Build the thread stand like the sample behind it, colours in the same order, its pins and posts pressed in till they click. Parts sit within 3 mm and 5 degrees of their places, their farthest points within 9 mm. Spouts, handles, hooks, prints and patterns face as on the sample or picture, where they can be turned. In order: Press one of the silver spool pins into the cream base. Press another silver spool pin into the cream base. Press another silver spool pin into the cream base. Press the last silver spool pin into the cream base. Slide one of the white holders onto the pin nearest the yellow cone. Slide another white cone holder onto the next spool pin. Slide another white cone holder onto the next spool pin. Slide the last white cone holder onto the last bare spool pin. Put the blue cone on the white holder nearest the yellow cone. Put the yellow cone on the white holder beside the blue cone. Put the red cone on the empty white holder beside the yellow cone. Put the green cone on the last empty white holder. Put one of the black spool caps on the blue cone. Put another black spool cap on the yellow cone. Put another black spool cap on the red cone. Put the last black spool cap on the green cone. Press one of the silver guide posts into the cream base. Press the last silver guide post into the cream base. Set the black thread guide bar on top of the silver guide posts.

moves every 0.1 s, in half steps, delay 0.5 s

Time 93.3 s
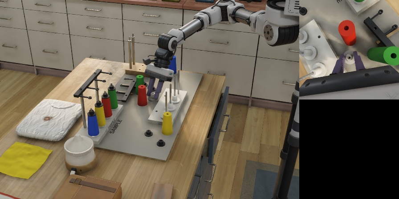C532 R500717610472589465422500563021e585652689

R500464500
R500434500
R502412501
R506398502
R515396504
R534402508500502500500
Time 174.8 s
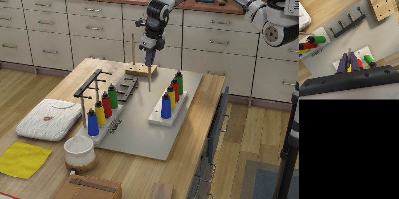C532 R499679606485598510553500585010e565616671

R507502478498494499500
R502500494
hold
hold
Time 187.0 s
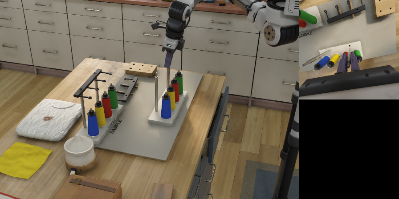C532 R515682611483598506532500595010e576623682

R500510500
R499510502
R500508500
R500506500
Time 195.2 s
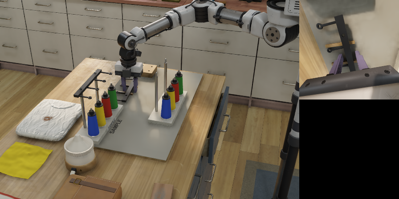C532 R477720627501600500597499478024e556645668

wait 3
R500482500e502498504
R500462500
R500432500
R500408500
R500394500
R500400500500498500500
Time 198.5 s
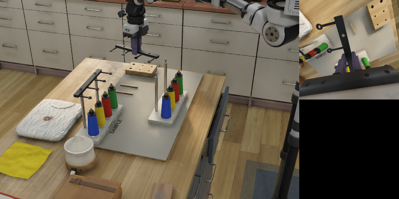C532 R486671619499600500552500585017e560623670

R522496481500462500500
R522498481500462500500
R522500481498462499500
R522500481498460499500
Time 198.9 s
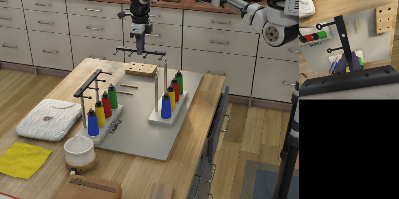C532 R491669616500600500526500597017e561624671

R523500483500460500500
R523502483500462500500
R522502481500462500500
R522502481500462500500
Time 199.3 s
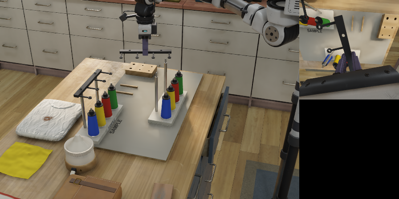C532 R496668611499600500495500600017e561625671

R523502480500460500500
R522502481500460500500
R522502481500462500500e504484498
R523502483500462500500e507480500
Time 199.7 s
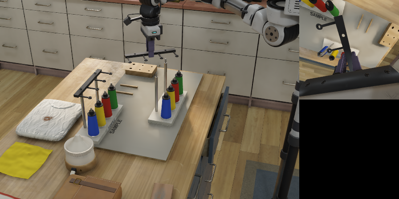C532 R500668608499600500470500595017e562626672

R523502483500462500500e503490500
R522502481498462499500
R522504481498460499500
R522502481500460500500
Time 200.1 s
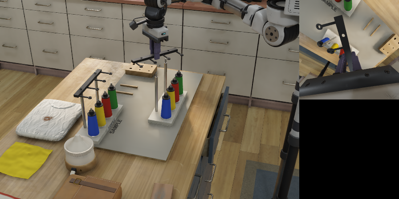C532 R505669603499600500441500581017e562626672

R522502481500462500500
R522502481500464500500
R518502486500470500500
R512500491500480500500
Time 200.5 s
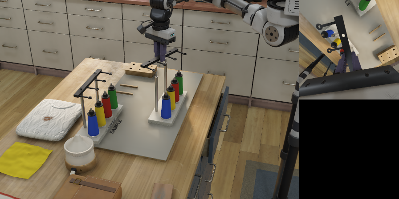C532 R509669600499600500423500564017e562625672

R505500494500490500500
hold
R500500500
hold
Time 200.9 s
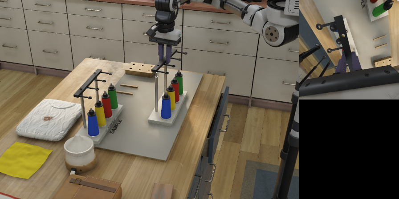C532 R514670596499600499408500540017e561627672

R499500502
R490502503
R480504507
R475506509501500498500
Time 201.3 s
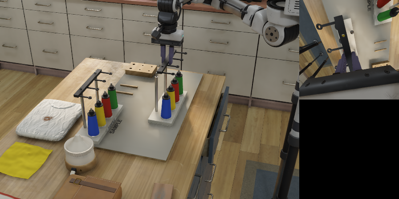C532 R515670595499600500405499531017e561627671

R477508507
R484512505
R490514503
R496514502
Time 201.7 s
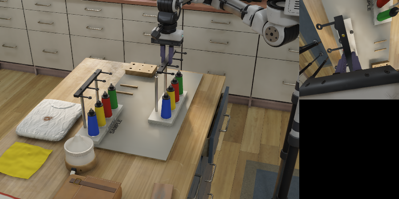C532 R514670595499600499405499531017e561627671

R500514500
R500514500
R500514500
hold
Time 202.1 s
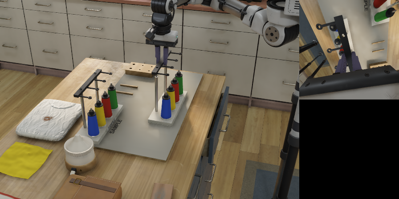C532 R510672597500600500405500531017e560628670

hold
hold
R499508502
R499514502
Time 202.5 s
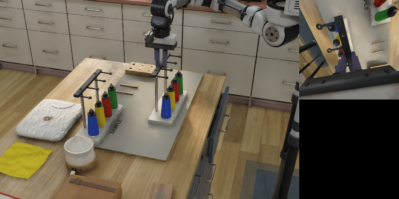C532 R510675597500600500405500531017e559630671

R500518500
R500520500
R500520500
R500520500
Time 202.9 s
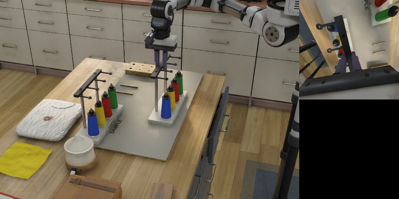C532 R510677597500600500405500531017e559630671

hold
hold
R500510500
R500502500500500497523
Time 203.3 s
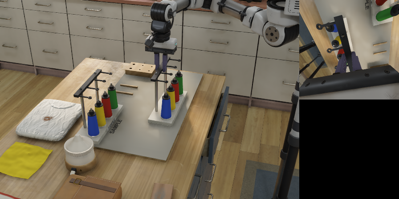C532 R509679597499600500405500531017e559632671

R499500502
hold
hold
R500500500
hold
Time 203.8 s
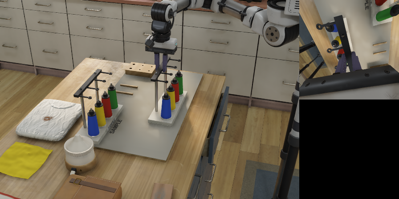C532 R509679597499600500405499531017e559632671

hold
hold
hold
hold
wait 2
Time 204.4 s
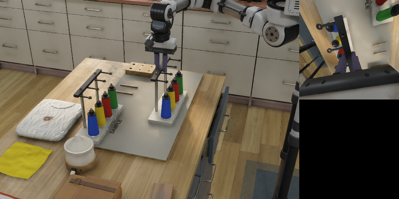C532 R509679597500600500405500531017e559632671

R500484500
R500464500
R507438498
R518422496e511448496
R544430486e523432500
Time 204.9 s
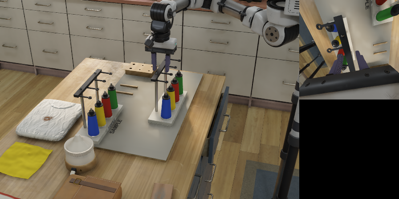C532 R509679597500600500405500531040e559631671

R566452480e525446504
R563474480
R544486486
R523496493
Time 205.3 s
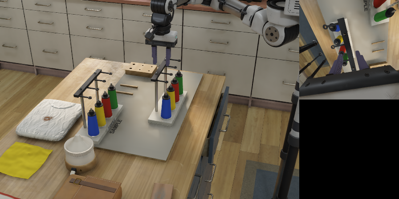C532 R510670596500600500405500531040e560628670

R507498498
R500500500
hold
hold
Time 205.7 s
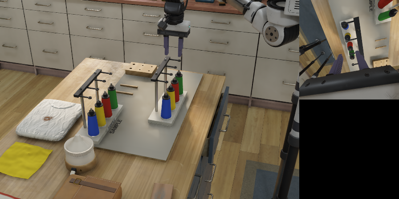C532 R522661593499600500405499531040e564617671

hold
hold
hold
hold
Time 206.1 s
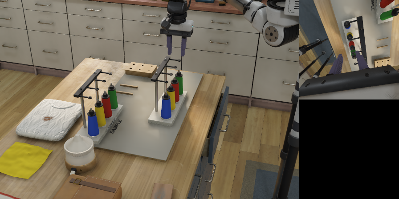C532 R524660592500600500405500531040e565617671

hold
hold
hold
hold
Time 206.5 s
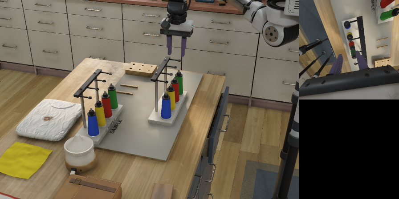C532 R524660592500600500405500531040e565617671

hold
hold
hold
hold
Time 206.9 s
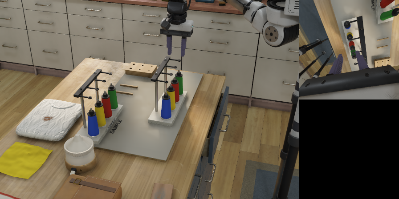C532 R524660592500600500405500531040e565617671

done
